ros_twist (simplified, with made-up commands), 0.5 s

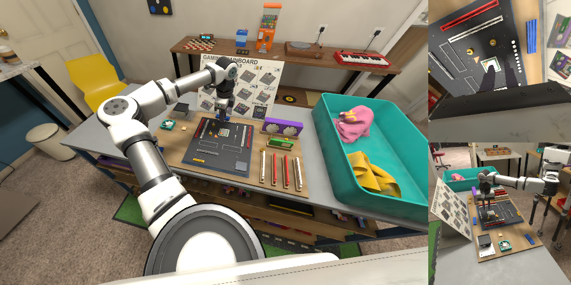R 757 -108 922, 1 0 -100, 89 -46 0, 21. Base. Camera 246 -9 1369, 63 -7 -77, -11 -99 0

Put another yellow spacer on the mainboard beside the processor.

twist: {linear: {x: -0.060, y: -0.174, z: 0.033}, angular: {x: 0.01, y: 0.01, z: -0.81}}
gripper: {position: 0.026}
cmd_vel: {linear: {x: 0.000, y: 0.000}, angular: {z: 0.000}}
